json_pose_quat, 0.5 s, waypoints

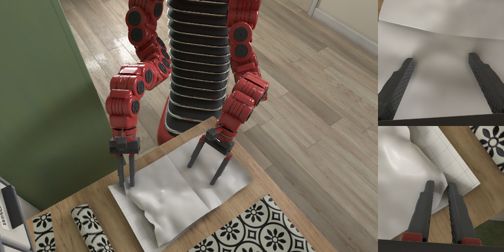R 760 -91 839, 63 11 -77, 22 -98 4, 20. L 675 123 815, 58 -32 -75, -48 -88 0, 80. Camera 1039 149 1595, -56 -11 -82, -19 98 0
{"right": {"position": [0.760, -0.091, 0.839], "rotation": [0.020, -0.934, -0.109, -0.340], "gripper": 0.020}, "left": {"position": [0.675, 0.123, 0.815], "rotation": [0.088, 0.906, -0.232, 0.344], "gripper": 0.080}}

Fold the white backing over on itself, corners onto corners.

{"right": {"position": [0.761, -0.091, 0.838], "rotation": [0.019, -0.934, -0.109, -0.339]}, "left": {"position": [0.675, 0.124, 0.807], "rotation": [0.085, 0.909, -0.231, 0.336]}}
